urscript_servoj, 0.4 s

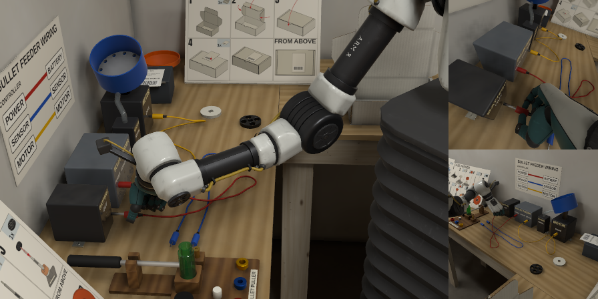R joints 25 14 65 -16 -91 136, 488 -454 39, 41 -7 -91, -66 -71 -25, 2, tips 18 34 106, 18 58 108, 7 45 63, -10 43 56, -22 42 51. Torso joints 426. Base. Camera 883 451 809, -49 -69 -53, -80 59 -4
servoj([0.4309, 0.2455, 1.1281, -0.2844, -1.5842, 2.3758])
rq_move(248)
set_thumb([0.018, 0.034, 0.106])
set_index([0.018, 0.058, 0.108])
set_middle([0.007, 0.045, 0.063])
set_ring([-0.010, 0.043, 0.056])
set_little([-0.022, 0.042, 0.051])
set_torso([0.426])
set_base([0.000, 0.000, 0.0000])

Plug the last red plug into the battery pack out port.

servoj([0.4798, 0.2531, 1.0495, -0.2826, -1.5513, 2.3742])
rq_move(254)
set_thumb([0.018, 0.038, 0.104])
set_index([0.019, 0.053, 0.105])
set_ring([-0.011, 0.042, 0.056])
set_little([-0.021, 0.041, 0.051])
